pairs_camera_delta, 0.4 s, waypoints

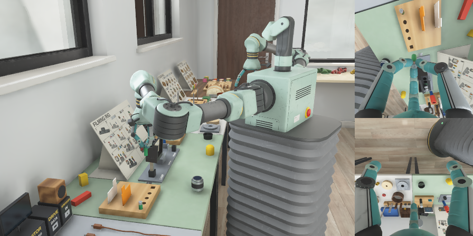R 420 -189 1741, 2 95 30, -68 23 -70, 142, tips 0 -82 147, 71 41 147, -71 41 147. L -122 99 1171, 0 95 32, -100 2 -7, 9, tips 0 12 146, 10 -5 147, -11 -7 146. Base. Camera 670, -2 -95 -30

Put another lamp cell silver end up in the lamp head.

R: position x=+0 y=+0 z=+0 rotation rx=-0.1 ry=+0.2 rz=-0.4 index index_x=+0 index_y=+0 index_z=+0 | L: position x=+10 y=-54 z=+96 rotation rx=+1.1 ry=+12.0 rz=+5.3 grip=-9 thumb thumb_x=+0 thumb_y=-8 thumb_z=-4 index index_x=-10 index_y=+6 index_z=-6 middle middle_x=+8 middle_y=+5 middle_z=-5 | base forward=+0 left=+0 turn_left=+0.0
